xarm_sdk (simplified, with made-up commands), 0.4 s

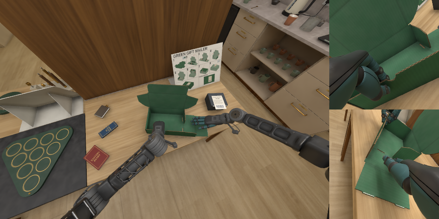R 498 -287 791, -1 0 -100, 25 97 0, 30, tips 55 104 74, 27 144 97, 4 153 102, -18 145 97. L 455 20 843, 11 0 -99, -99 -1 -11, 0, tips 15 -37 123, 24 -48 125, 6 -50 125, -10 -43 55. Base. Head 0 60. Camera 227 0 1505, 50 0 -87, 0 -100 0
right.set_servo_cartesian([498.0, -286.8, 791.3, -179.7, -0.5, 165.5])
right.set_gripper_position(262)
right.move_thumb(55.1, 103.9, 74.4)
right.move_index(26.8, 143.8, 96.6)
right.move_middle(4.1, 153.2, 102.0)
right.move_ring(-18.3, 145.5, 97.2)
left.set_servo_cartesian([455.1, 20.1, 842.6, -173.5, -0.2, -89.2])
left.set_gripper_position(0)
left.move_thumb(14.6, -37.4, 123.3)
left.move_index(24.5, -48.1, 125.1)
left.move_middle(6.2, -49.8, 124.6)
left.move_ring(-10.4, -43.5, 55.4)
base.move(0.0, 0.0, 0.0)
head.move(0.0, 60.0)

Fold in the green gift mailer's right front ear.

right.set_servo_cartesian([441.1, -325.8, 811.3, -173.6, -0.3, 167.3])
right.move_thumb(55.2, 103.7, 74.7)
right.move_index(26.7, 143.7, 96.7)
right.move_ring(-18.6, 144.3, 97.4)
left.set_servo_cartesian([453.8, 21.3, 833.8, -173.9, 0.1, -89.1])
left.set_gripper_position(4)
left.move_thumb(18.8, -68.0, 108.4)
left.move_index(18.8, -32.9, 117.6)
left.move_middle(5.2, -36.4, 116.0)
left.move_ring(-10.4, -43.1, 55.4)
base.move(-0.1, 0.0, 0.0)
head.move(-0.1, 60.0)
